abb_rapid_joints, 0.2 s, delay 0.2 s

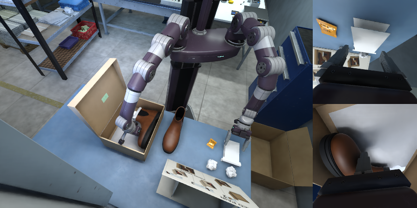R joints 42 100 -5 47 7 53 162, 406 -468 839, -14 25 -96, -50 -85 -15, 0. L joints -1 86 14 69 -38 -31 10, 578 108 845, 55 -33 -77, 51 86 0, 94. Torso joints 905. Base. Camera 834 -450 1727, -58 13 -80, 17 99 4
T_ROB_R: MoveAbsJ [41.8,100.4,-4.7,47.1,7.1,53.0,162.4], vmax, fine, tool0;
T_ROB_R: g_MoveTo 0.0;
T_ROB_L: MoveAbsJ [-1.0,86.3,13.6,69.4,-37.9,-31.0,10.3], vmax, fine, tool0;
T_ROB_L: g_MoveTo 93.6;
Set_torso [905.4];
Set_base [0.0,0.0,0.0];

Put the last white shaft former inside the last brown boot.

T_ROB_R: MoveAbsJ [43.5,83.1,-1.5,63.0,6.7,51.3,160.8], vmax, fine, tool0;
T_ROB_L: MoveAbsJ [-1.0,86.3,13.6,69.3,-38.0,-31.0,10.4], vmax, fine, tool0;
Set_base [0.1,0.0,0.0];
